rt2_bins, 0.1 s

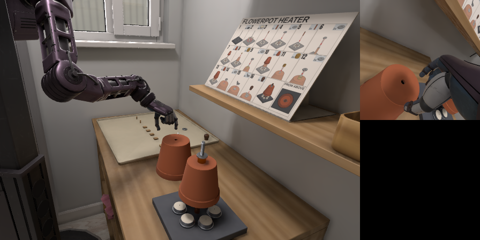R 127 -512 976, -1 -17 -99, -10 -98 17, 38, tips 12 5 105, 12 74 105, 5 37 62, -9 34 55, -18 33 50. Base. Camera -659 -603 1319, 93 5 -37, 7 -100 5

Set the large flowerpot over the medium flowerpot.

0 131 128 120 128 128 128 135 128 128 128 128 128 128 128 128 128 128 128 128 128 128 128 128 128 128
